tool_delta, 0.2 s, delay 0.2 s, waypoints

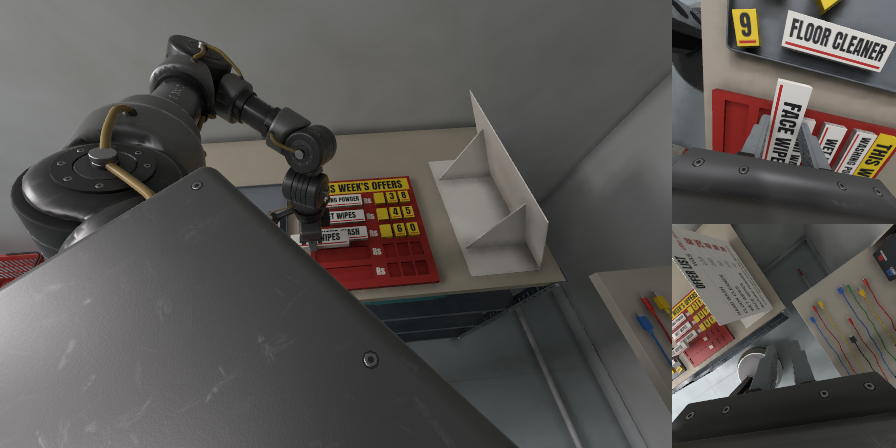R 596 250 152, 3 96 29, 96 6 -28, 20. L -60 646 362, 0 100 0, -10 0 100, 39. Base. Head 44 58. Camera 720, 0 85 53, 100 0 0

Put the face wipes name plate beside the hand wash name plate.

R500500500500500500500 L444478520500500502493 B500500500 E499500
